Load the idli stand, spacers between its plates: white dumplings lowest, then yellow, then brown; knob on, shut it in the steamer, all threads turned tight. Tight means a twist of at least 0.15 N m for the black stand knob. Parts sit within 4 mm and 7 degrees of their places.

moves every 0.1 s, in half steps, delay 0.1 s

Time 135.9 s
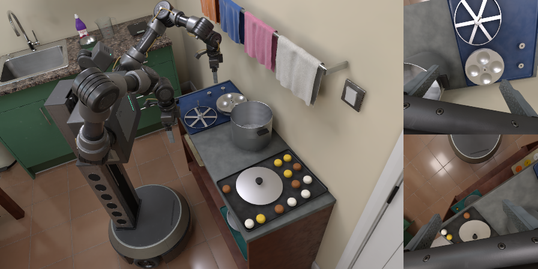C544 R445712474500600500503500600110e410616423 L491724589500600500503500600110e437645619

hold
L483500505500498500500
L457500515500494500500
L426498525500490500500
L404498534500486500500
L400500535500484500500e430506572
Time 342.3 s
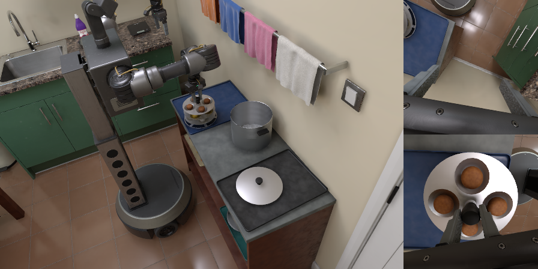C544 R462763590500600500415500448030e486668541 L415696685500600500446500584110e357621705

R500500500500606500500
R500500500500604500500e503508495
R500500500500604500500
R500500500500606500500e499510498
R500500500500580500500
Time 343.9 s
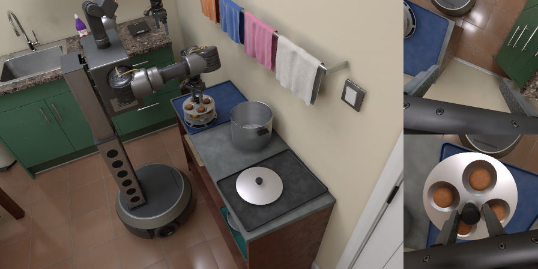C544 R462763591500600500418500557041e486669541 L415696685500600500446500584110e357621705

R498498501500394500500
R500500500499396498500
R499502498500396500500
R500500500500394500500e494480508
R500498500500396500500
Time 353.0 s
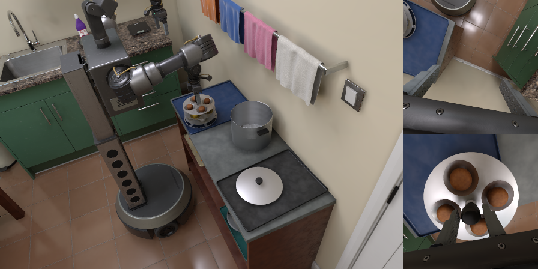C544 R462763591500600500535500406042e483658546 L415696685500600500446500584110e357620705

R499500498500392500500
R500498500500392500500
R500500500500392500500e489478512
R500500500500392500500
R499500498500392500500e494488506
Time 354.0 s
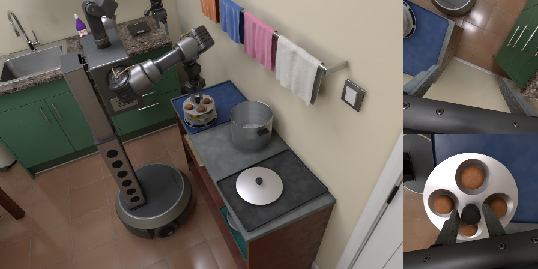C544 R462763591500600500572500569042e480651549 L415696685500600500446500584110e357621705

R499500498500392500500e503506497
R500498500500392500500
R500500500500418500500
R502500499500462500500
hold
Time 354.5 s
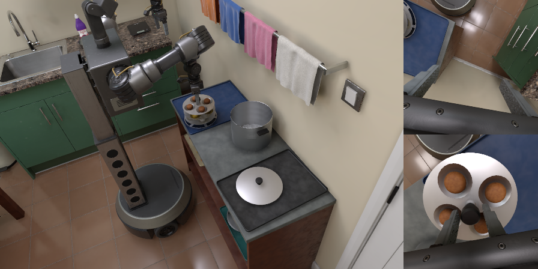C544 R462763591500600500488500599042e479650550 L415696685500600500446500584110e357620705

hold
R500500500500500500460
R499500498500500500460
R499500498500500500460
hold
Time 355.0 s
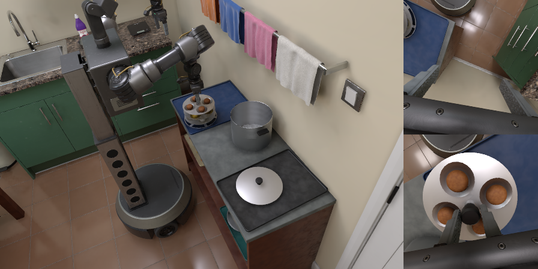C544 R462763591500600500484500599031e479650549 L415696685500600500446500584110e357621705

hold
R500500500500530500500
R500500500500572500500
R500500500500602500500
R500500500500610500500
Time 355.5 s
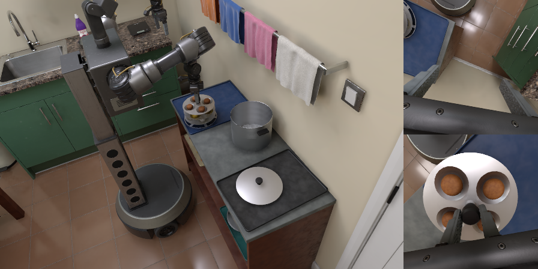C544 R462763591500600500518500598030e480652549 L415696685500600500446500584110e357621705

R500502500500612500500
R500502500500612500500
R500504500500612500500
R500504500500610500500e508520491
R500504500500612500500
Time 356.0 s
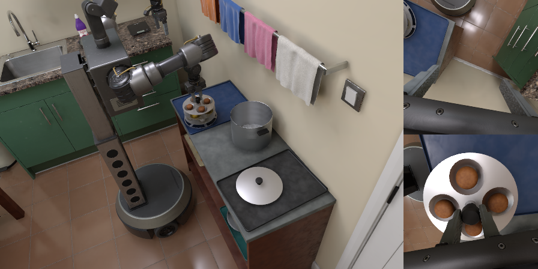C544 R462763590500600500593500536030e483658545 L415696685500600500446500584110e357621705

R500504500500612500500
R500506500500612500500e505522494
R500506500500610500500
R500506500500610500500
R500506500500612500500
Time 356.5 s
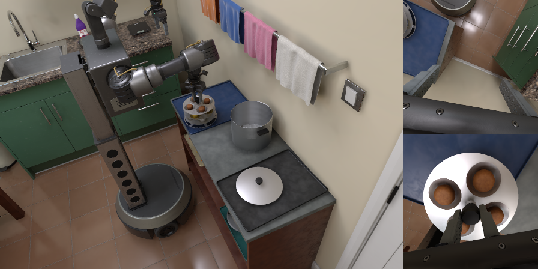C544 R462763590500600500580500440030e485663543 L415696685500600500446500584110e357621705

R500506500500614500500
R500506500500612500500e505516494
R500506500500598500500
R500506500500576500500
R500506500500562500500
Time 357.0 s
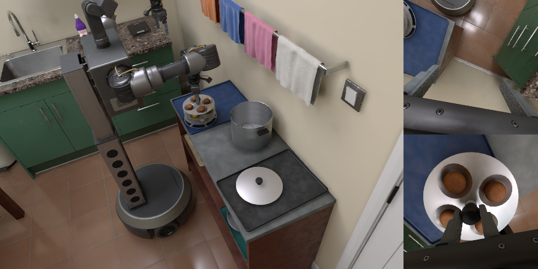C544 R462763590500600500492500400030e486668541 L415696685500600500446500584110e357621705

R500506500500558500500e500508500
R500506500500556500500e497490505
R500506500500556500500
R500504500500556500500
R500504500500558500500
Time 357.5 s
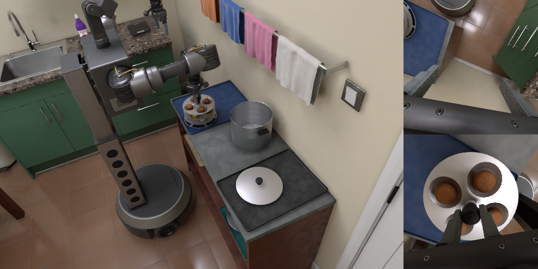C544 R462763591500600500448500415030e486668542 L415696685500600500446500584110e357621705

R500504500500548500500
R500504500500532500500e499500502
R500504500500524500500
R500504500500520500500
R500500500500494500500
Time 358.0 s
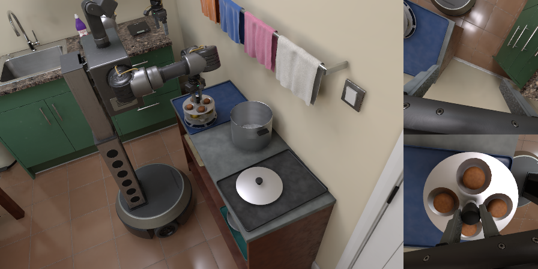C544 R462763591500600500422500437030e486669541 L415696685500600500446500584110e357620705

hold
hold
L500498500
hold
R500492500
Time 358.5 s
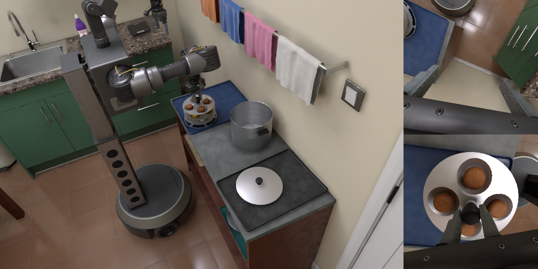C544 R462763591500600500425500434030e486669541 L415696685500600500446500584110e357620705

R500470500
R501442498e498440494
R506424492e496414487
R513412479
R522410464
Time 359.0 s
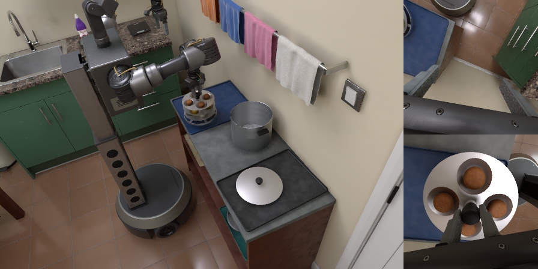C544 R463752589499600500425499433030e486659540 L415696685500600499446500584110e357620705

R532412455e504428436
R539416448e495418435
R541416448e490420432
R539418450e490436428
R540420452e489448430
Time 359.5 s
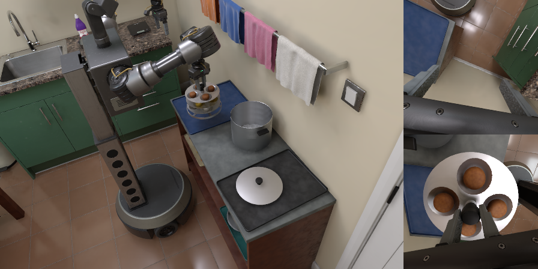C544 R472731577499600500425499433030e485640524 L415696685500600500446500584110e357620705

R546422451e487452429
R555432448e478444436
R563446445e477452440
R570462443e485472444
R577476443e493492450
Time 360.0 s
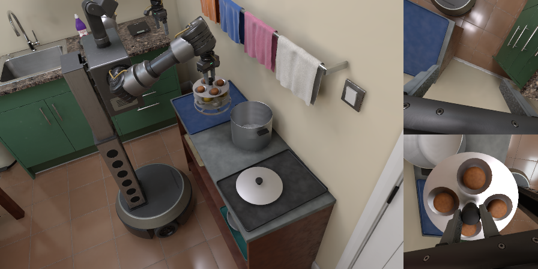C544 R488714562499600500426499433030e481626503 L415696685500600500446500584110e357620705

R582486448e498502461
R585492451e500506473
R587494457499498498500e502508485
R588496461e503508497
R588496467e507510508
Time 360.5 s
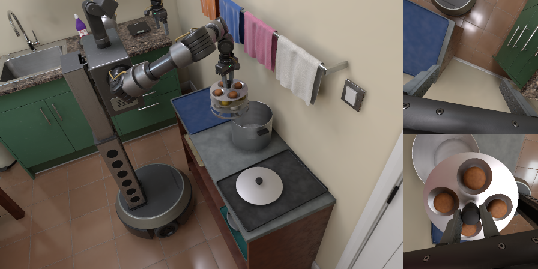C544 R509713550500600500426499432030e481628497 L415696685500600500446500584110e357620705

R587496471e508510519
R581496477e507510529
R569498485e510516533
R553500490e511520530
R534508496e509518522
